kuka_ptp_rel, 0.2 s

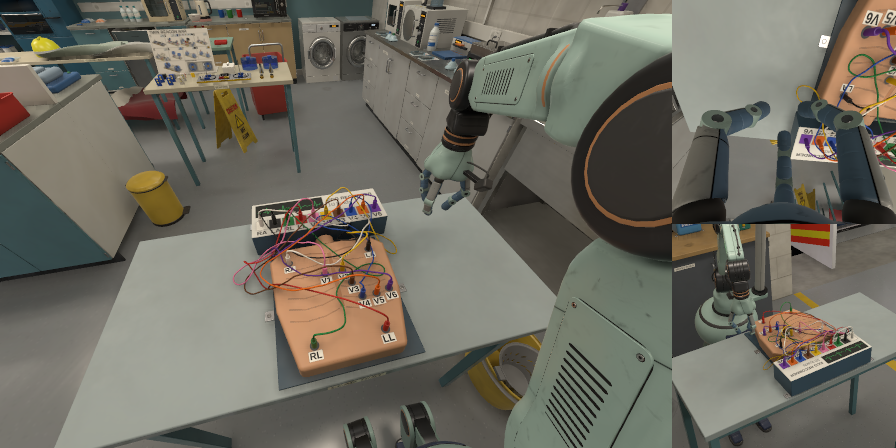R joints 18 8 90 4 72 -88, 436 -131 201, 0 1 -100, 36 93 1, 38, tips 0 -27 147, 23 13 147, -23 14 147. Torso joints 186. Base. Head -13 46. Camera 56 192 587, 68 -16 -72, -22 -97 0

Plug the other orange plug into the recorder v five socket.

END
